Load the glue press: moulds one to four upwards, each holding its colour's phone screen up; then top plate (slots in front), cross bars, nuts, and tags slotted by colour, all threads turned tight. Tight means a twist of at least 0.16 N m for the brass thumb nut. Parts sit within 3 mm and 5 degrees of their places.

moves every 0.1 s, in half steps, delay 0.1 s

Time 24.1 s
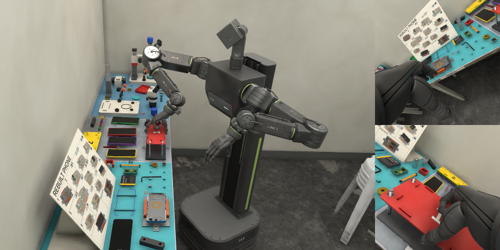C529 R477732635500598479402496480054t511496604i517529561m503596605r489594600l484528552e460653701 L545706548500600500594500533081t513510603i518411604m503410605r489410602l476412586e641674555

hold
hold
R500502502
R500506502502500500500
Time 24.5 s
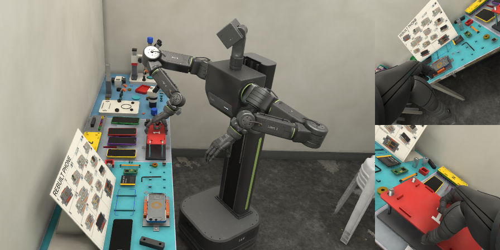C529 R477733635500598479402496480054t511496604i517529561m503596605r489594600l484528552e460653701 L545706548500600500594500533081t513510603i518411604m503410605r489410602l476412586e641674555

R500510502
R500512502
R500512502
R500508502
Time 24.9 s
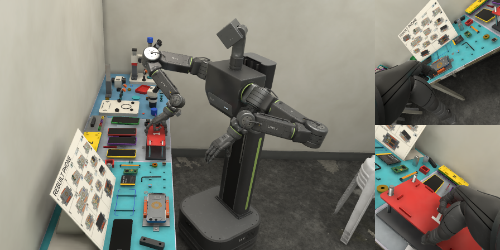C529 R477735635501598480402497480054t511496604i517529561m503596605r489594600l484528552e460654700 L545706548500600500594500533081t513510603i518411604m503410605r489410602l476412586e641674555

hold
hold
hold
R500522502
R500546502e498530482
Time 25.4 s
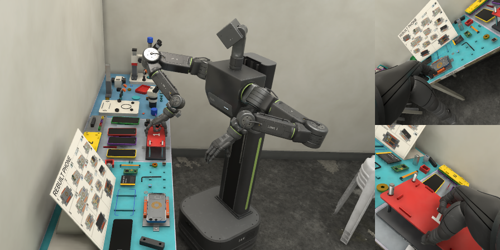C529 R477736635501598480402497480054t511496604i517529561m503596605r489594600l484528552e460655700 L545706548500600500594500533081t513510603i518411604m503410605r489410602l476412586e641674555

R501566504e499544476
R501570504e501550475
R501560504e500542482
R500544502e501532485
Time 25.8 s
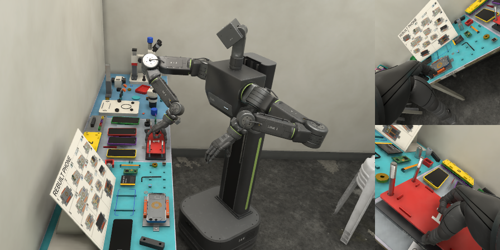C529 R477747635501598480402497480054t511496604i517529561m503596605r489594600l484528552e459662696 L545706548500600500594500533081t513510603i518411604m503410605r489410602l476412586e641674555

R502522502e500518492
hold
hold
Rt499516501
hold
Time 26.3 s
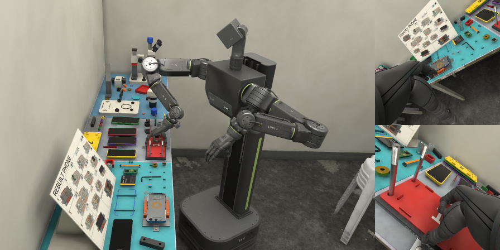C529 R477752635501598480402497480054t511496604i517529561m503596605r489594600l484528552e460666695 L545706548500600500594500533081t513510603i518411604m503410605r489410602l476412586e641674555

Rt497498500m500505499r499507497
R500500502500500502500t496503501m500507498
Rm500508497r498507497
Rm500504498r499506497
Rm500499500r500503499
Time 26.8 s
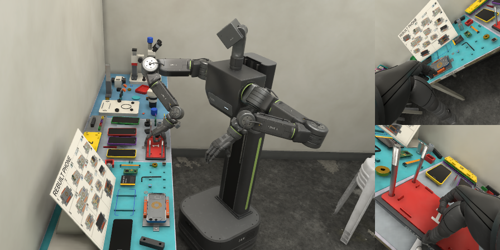C529 R477751635500598480402496480057t510497605i517529561m503603602r487601597l484528552e460666694 L545706548500600500594500533081t513510603i518411604m503410605r489410602l476412586e641674555

Rt497502500m500497501r501500500
Rt496501500
Rt496500500m500498501
Rt496500500
Rt495496498
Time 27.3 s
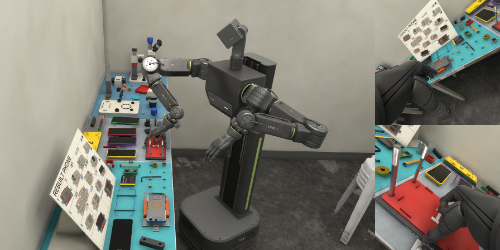C529 R477751635501598480402497480056t510497605i517529561m503601603r488602597l484528552e460666694 L545706548500600500594500533081t513510603i518411604m503410605r489410602l476412586e641674555

Rt495490496
Rt494486494
Rt496489495
Rt500499500
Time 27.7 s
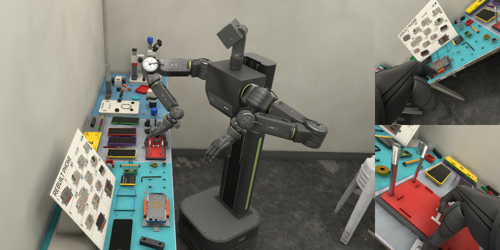C529 R477752635500598480402496480064t505488602i517529561m503600603r488602597l484528552e460666694 L545706548500600500594500533081t513510603i518411604m503410605r489410602l476412586e641674555

R500494502t502507503
R500472502t503509504m501501500
R498442502500498500500r500500501
R495406505500496500500e500426537
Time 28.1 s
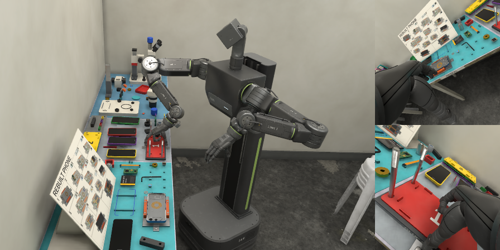C529 R477749635500598480402496480062t506491603i517529561m503601603r488602597l484528552e459665695 L545706548500600500594500533081t513510603i518411604m503410605r489410602l476412586e641674555

R490382510500488500500e507404558
R474370522500476498500t500501500r500499500
R460374532500462498500e528424652
R440396544502448498500e539476692
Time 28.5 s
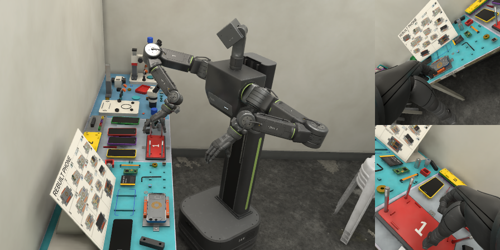C529 R474729637503598481404497471060t507493604i517529561m504601603r488602598l484528552e461651705 L545706548500600500594500533081t513510603i518411604m503410605r489410602l476412586e641674555

R428422553502434498500e553526697
R421452559500428498500e559560677
R418474562500424498500e557568635
R417490560500424498500e545560590
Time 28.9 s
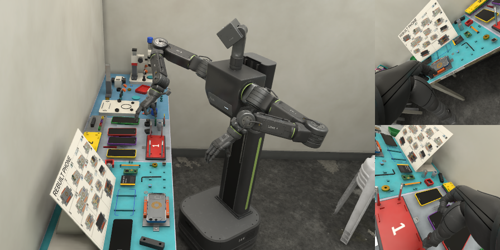C529 R463716645511598484419499441059t507493603i517529561m504601603r488602597l484528552e469651738 L545706549500600500594500533081t513510603i518411604m503410605r489410602l476412586e641674555

R417496560500424500500e530542553
R417498558500424500500e510526518
R419498559500424500500e498512498
R421500557500424498500
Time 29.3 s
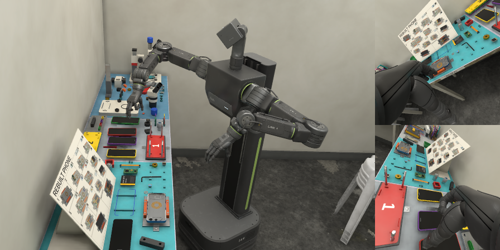C529 R447715657519598492459501409060t507493603i517529561m504601603r488602597l484528552e476660750 L545706548500600500594500533081t513510603i518411604m503410605r489410602l476412586e641674555

R423504556500422498500
R424526554500424500500
R429554551500428500500
R445588539500444500500
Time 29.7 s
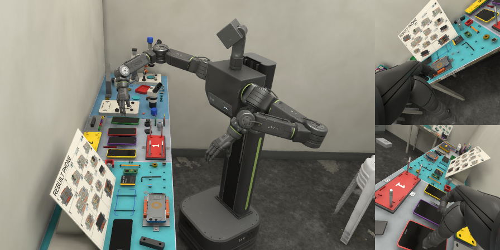C529 R433718668522598502504501400060t507493603i517529561m504601603r488602597l484528552e471661744 L545706549500600500594500533081t513510603i518411604m503410605r489410602l476412586e641674555

R463610527500460500500e468538431
R481606517
R494584510501490504500
R501548504
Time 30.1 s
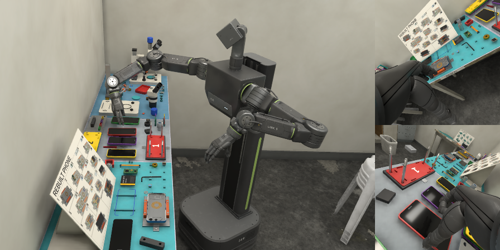C529 R426736673522597506527500404060t507493603i517529561m504601603r488602597l484528552e465667732 L545706548500600500594500533081t513510603i518411604m503410605r489410602l476412586e641674555

R502520502
hold
hold
R502520498
R501538496502502500500
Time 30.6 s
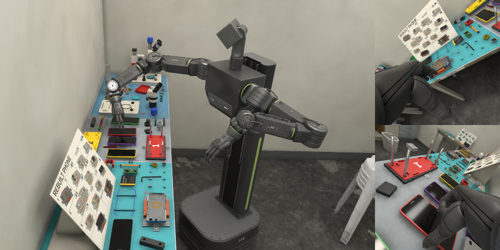C529 R426740673520598507528501404060t507493603i517529561m504601603r488602597l484528552e464670730 L545706549500600500594500533081t513510603i518411604m503410605r489410602l476412586e641674555

R501550496
R500548498
R502542500
R502534500
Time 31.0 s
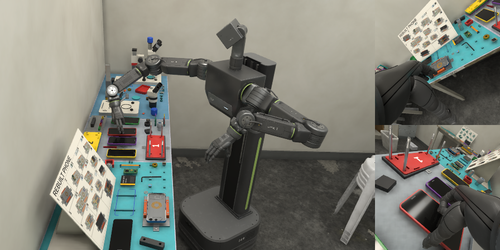C529 R426747672521598507527502404060t507493603i517529561m504601603r488602597l484528552e463674727 L545706548500600500594500533081t513510603i518411604m503410605r489410602l476412586e641674555

R502522502
hold
hold
hold
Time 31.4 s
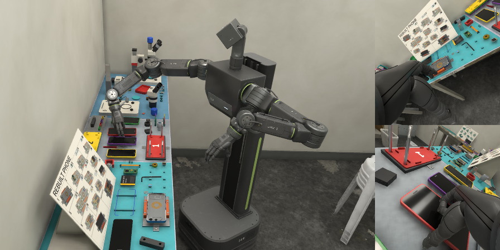C529 R426753672521598507527501404060t507493603i517529561m504601603r488602597l484528552e463677726 L545706548500600500594500533081t513510603i518411604m503410605r489410602l476412586e641674555

Rt502506501m500495501r501493503
Rt503512502m500492503r501492503
Rt502512501m500492502r501492503
Rt502510501m500492502r500492503
Rt501509500m499492502r500493502
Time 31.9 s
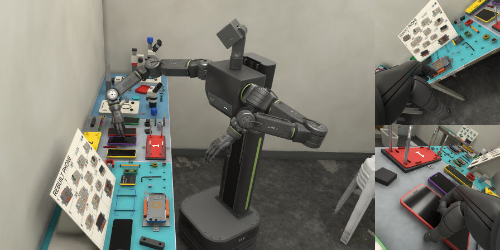C529 R426753672521598507527502404049t509501605i517529561m504596605r489595600l484528552e463677726 L545706548500600500594500533081t513510603i518411604m503410605r489410602l476412586e641674555

Rt502509499m499492501
Rt502511499m499492501r500495501
Rm500492501r501494501
Rr501494501
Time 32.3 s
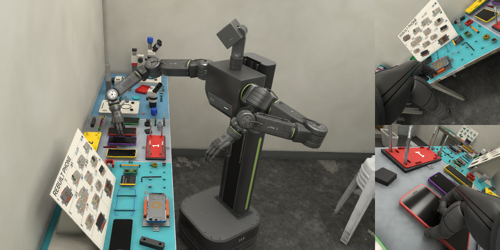C529 R426753672521598507527502404041t511507605i517529561m503591606r489589602l484528552e463677726 L545706548500600500594500533081t513510603i518411604m503410605r489410602l476412586e641674555

hold
Rt499510499
Rt498510499
hold
R502494500
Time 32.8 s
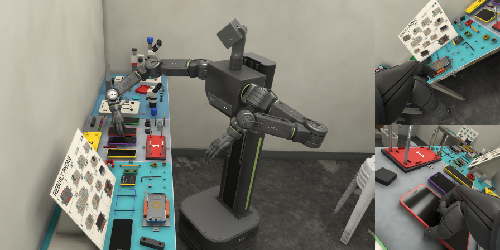C529 R426753672521598507527502404041t512506604i517529561m502591606r489588602l484528552e463677726 L545706548500600500594500533081t513510603i518411604m503410605r489410602l476412586e641674555

R502468500
R502436500e504464520
R505398497498506500500e508444535
R515372493498512500500e513438548
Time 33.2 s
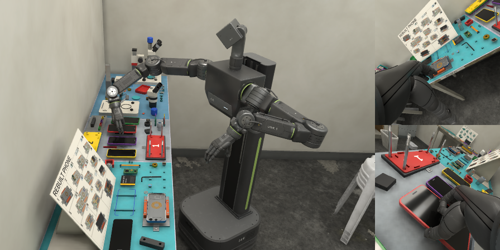C529 R426746672520598507527502404041t511506604i517529561m502590606r489588602l484528552e464674728 L545706548500600500594500533081t513510603i518411604m503410605r489410602l476412586e641674555

R532362480500528500500e527436564
R552370468500544500500
R570400455500562500500
R583434448500572500500
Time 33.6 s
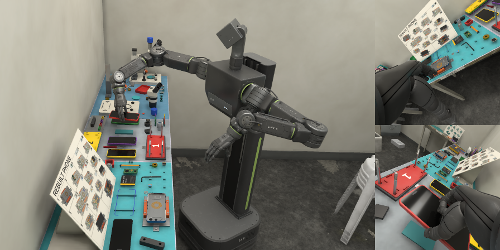C529 R432724668520598504508502400041t511506604i517529561m502590606r489588602l484528552e468663738 L545706549500600500594500533081t513510603i518411604m503410605r489410602l476412586e641674555

R590466443500578498500
R593484440498578498500
R593494440498578498500
R593496440498578498500
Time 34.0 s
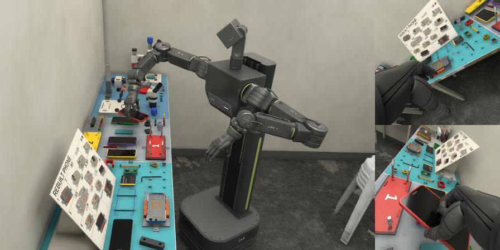C529 R447718657519598495461503408041t511506604i517529561m502590606r489588602l484528552e474660748 L545706549500600500594500533081t513510603i518411604m503410605r489410602l476412586e641674555

R593496440498578500500
R593496440496580501500
R591496438496580501500
R587502439496580501500
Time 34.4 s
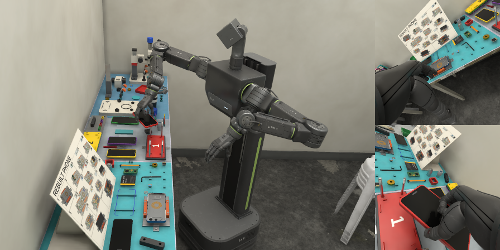C529 R463718646515598487423503436041t511506604i517529561m502590606r489588602l484528552e471657743 L545706549500600500594500533081t513510603i518411604m503410605r489410602l476412586e641674555

R580530445496572501500e447482329
R569566454496562501500e460486316
R547604471496540501500e478500339
R524624486498520500500e487534388
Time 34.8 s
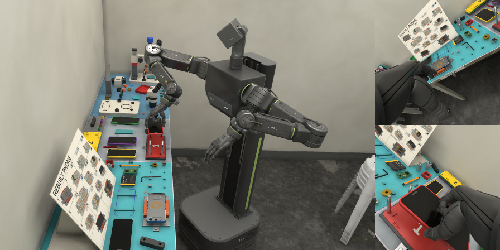C529 R476725636507598480404502473041t511506604i517529561m503590606r489588602l484528552e461654716 L545706548500600500594500533081t513510603i518411604m503410605r489410602l476412586e641674555

R506614501e494562444
R501590506e497570476
R499552506
hold
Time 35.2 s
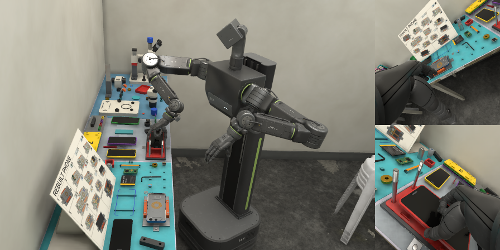C529 R478744635506598480402501478041t511506604i517529561m503590606r489588602l484528552e459662701 L545706548500600500594500533081t513510603i518411604m503410605r489410602l476412586e641674555

hold
hold
hold
hold
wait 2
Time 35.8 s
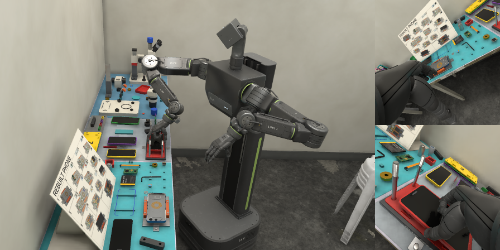C529 R478746635506598480402501478041t511506604i517529561m503590606r489588602l484528552e459665701 L545706548500600500594500533081t513510603i518411604m503410605r489410602l476412586e641674555

R498498502
hold
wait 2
R499502504497498503500
R497508505495496503500
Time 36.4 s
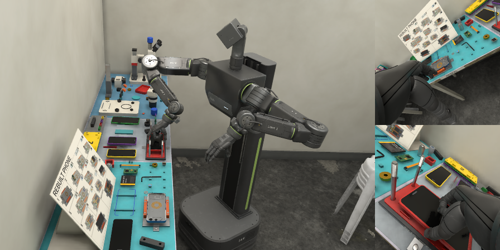C529 R478746635506598480402501478041t511506604i517529561m503590606r489588602l484528552e459665701 L545706548500600500594500533081t513510603i518411604m503410605r489410602l476412586e641674555

R497512505495496503500
R498512502
R500512502498498500500
R500510502
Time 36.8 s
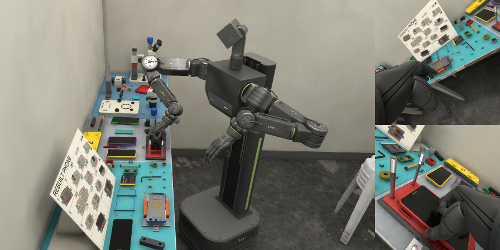C529 R477748636505597477403499476041t511506604i517529561m502590606r489588602l484528552e459667703 L545706548500600500594500533081t513510603i518411604m503410605r489410602l476412586e641674555

R500506502498500500500
hold
hold
hold
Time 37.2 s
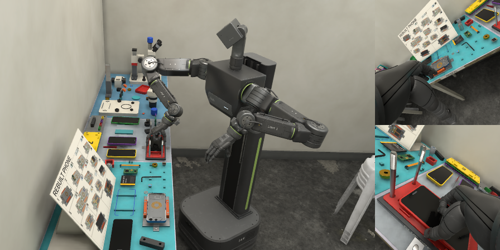C529 R477750636505597476403499476041t511506604i517529561m502590606r489588602l484528552e459668703 L545706548500600500594500533081t513510603i518411604m503410605r489410602l476412586e641674555

Rt496492500m500508498r499508498
Rt497498501
Rt497501501m500508498r498508497
Rt498496500m500507498r499508497
Rt499493499m501504499
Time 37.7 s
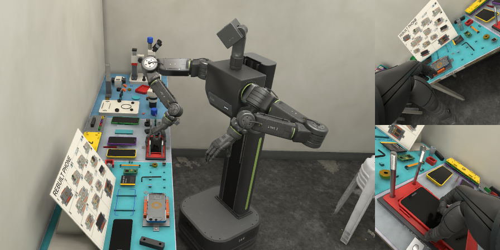C529 R477749636505597476403499476048t508503605i517529561m502598604r488595600l484528552e459668703 L545706548500600500594500533081t513510603i518411604m503410605r489410602l476412586e641674555

Rt499491498r501504498
Rt500493499m501500500
Rt500496499
hold
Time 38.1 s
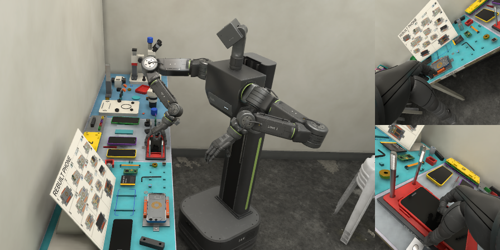C529 R477749636505597476403499476058t506495604i517529561m503602603r488601597l484528552e459668703 L545706548500600500594500533081t513510603i518411604m503410605r489410602l476412586e641674555

hold
R500470502
R492442502e500456518
R456426498e504436534
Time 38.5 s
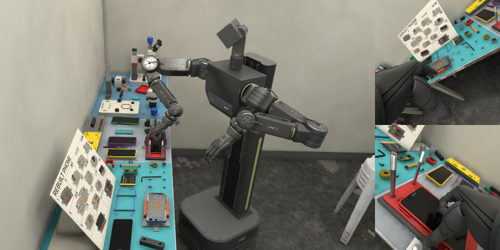C529 R477748636505597476403499476059t506494604i517529561m504602603r488602597l484528552e459668703 L545706548500600500594500533081t513510603i518411604m503410605r489410602l476412586e641674555

R416434492502500502500
R378456487502502502500e506470554
R359478485502502502500e505512550
R349494485502502502500e502524536
